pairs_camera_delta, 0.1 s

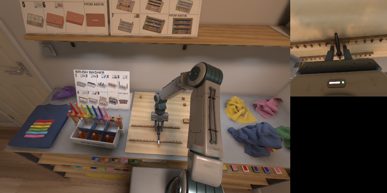R 92 224 860, -3 96 27, 100 4 -4, 29. Base. Camera 802, 0 -69 -72

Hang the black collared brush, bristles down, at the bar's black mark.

position x=+0 y=+0 z=+0 rotation rx=+0.3 ry=+0.0 rz=+0.0 | base forward=+0 left=+0 turn_left=+0.0
